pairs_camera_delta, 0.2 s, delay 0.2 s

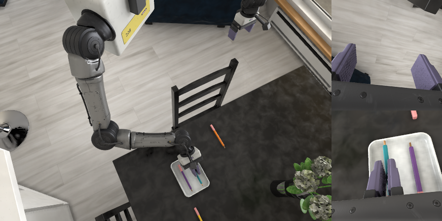R 137 279 946, 38 89 27, -89 43 -17, 8. L 353 -374 984, -2 47 88, -84 47 -27, 94. Base. Camera 1774, 1 -35 -94

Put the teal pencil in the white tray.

R: position x=+0 y=+8 z=+21 grip=+10 | L: position x=+0 y=+0 z=+0
